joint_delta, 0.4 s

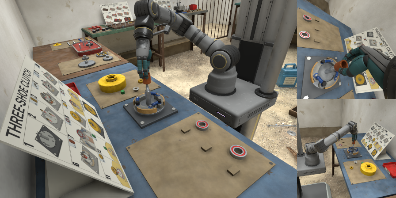R joints 77 62 113 98 -49 70 -14, 474 1 153, 0 0 -100, 71 71 0, 23, tips 13 21 104, 20 57 105, 6 57 105. Torso joints 368. Base. Camera 731 495 405, -39 -75 -54, -86 51 -8

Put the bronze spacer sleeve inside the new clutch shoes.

R518530485556463459509485t501512496i499493498m500494498 B500500500
